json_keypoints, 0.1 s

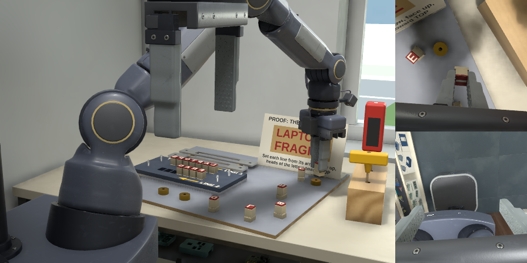R 364 -98 337, 0 0 -100, 0 -100 0, 110. L 328 637 75, 0 0 -100, 78 -63 0, 16. Base. Camera 553 -505 427, -41 88 -24, 90 43 1
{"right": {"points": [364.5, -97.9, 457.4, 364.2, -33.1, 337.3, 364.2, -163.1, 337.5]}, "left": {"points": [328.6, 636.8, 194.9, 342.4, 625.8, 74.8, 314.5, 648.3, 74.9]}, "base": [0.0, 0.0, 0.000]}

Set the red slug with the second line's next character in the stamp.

{"right": {"points": [364.4, -98.2, 457.4, 364.3, -33.2, 337.4, 364.2, -163.2, 337.4]}, "left": {"points": [284.2, 628.1, 214.8, 293.3, 618.5, 94.8, 274.7, 638.0, 94.8]}}
